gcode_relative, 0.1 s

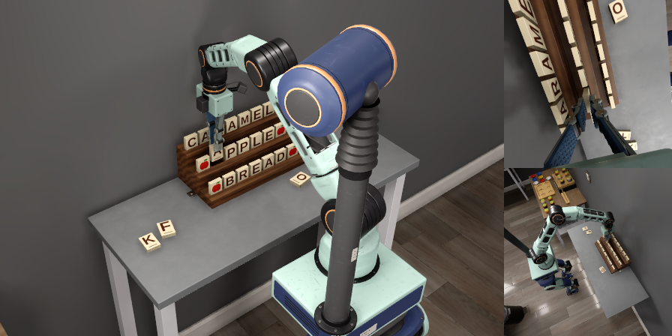R 600 -19 147, 1 1 -100, -100 -2 -1, 11. Base. Camera -667 789 1245, 63 -47 -62, -59 -80 0

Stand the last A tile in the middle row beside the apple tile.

G91 G1 X-0.7 Y-0.1 Z-1.0 A0.1 B-0.3 C0.0 S0.0
